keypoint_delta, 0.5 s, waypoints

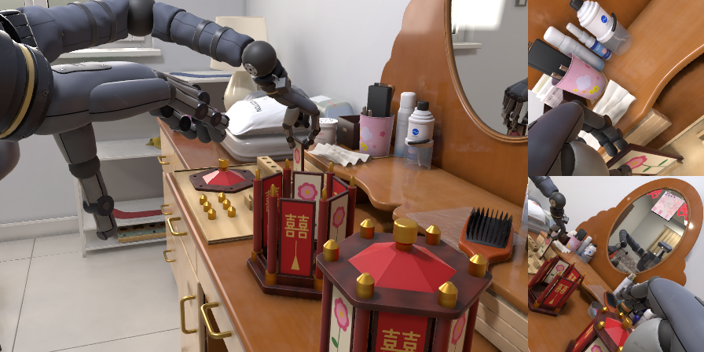R -94 140 413, 31 86 40, 53 -50 68, 96, tips 15 -12 123, 21 106 124, 4 106 125, -13 107 122, -28 104 102. L 84 311 1144, -6 98 17, -95 0 -31, 16, tips 15 -32 124, 23 -62 126, 6 -63 125, -10 -40 66, -21 -39 59. Base. Camera 462, 0 32 95, 100 -1 0

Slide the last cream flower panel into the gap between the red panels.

R500500500t500500500 L500506500505500501496500499t500500501i500500500m500502500r499500500l500500500 B500500500
